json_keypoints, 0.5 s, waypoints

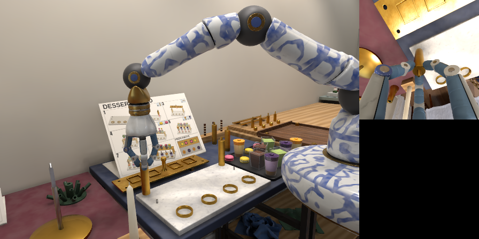R 452 440 121, 1 -1 -100, -82 -58 0, 18, tips 0 -17 145, 14 8 146, -15 9 146. Base. Camera -152 753 399, 78 -58 -22, -61 -79 -4
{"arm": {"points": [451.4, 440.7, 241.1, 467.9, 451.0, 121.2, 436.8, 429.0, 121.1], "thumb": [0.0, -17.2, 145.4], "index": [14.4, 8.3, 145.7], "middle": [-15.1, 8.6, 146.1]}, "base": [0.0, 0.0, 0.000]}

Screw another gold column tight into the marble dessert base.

{"arm": {"points": [451.5, 440.3, 239.0, 462.8, 444.8, 119.1, 442.0, 434.4, 119.0], "thumb": [0.0, 6.0, 132.1], "index": [-14.7, -7.8, 124.3], "middle": [15.0, -9.7, 122.6]}, "base": [0.2, -0.1, 0.000]}
